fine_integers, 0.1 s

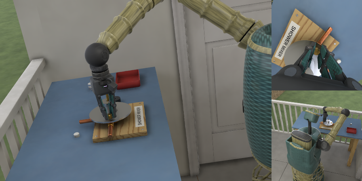R 691 113 87, 0 0 -100, 81 59 0, 18. Base. Camera 163 1272 702, 30 -87 -39, -95 -27 -15
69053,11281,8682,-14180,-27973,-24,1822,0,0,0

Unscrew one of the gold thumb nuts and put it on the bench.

69173,11357,8714,-12349,-28910,-81,0,7,1,1
